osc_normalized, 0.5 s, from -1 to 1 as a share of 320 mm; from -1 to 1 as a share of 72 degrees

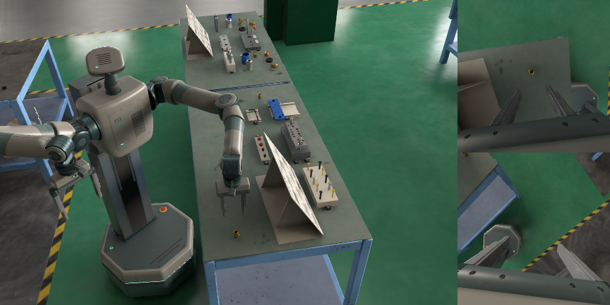R 423 -430 309, 0 0 -100, 0 -100 0, 128. L 731 29 105, -2 0 -100, -64 -77 1, 67. Base. Camera 1548 -792 1360, -55 55 -63, 73 68 -5

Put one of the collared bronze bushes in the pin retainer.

[0.000, 0.000, 0.000, 0.000, 0.000, 0.000, -1.00, 0.062, -0.048, -0.099, 0.000, 0.000, 0.000, -0.05, 0.000, 0.000, 0.000]
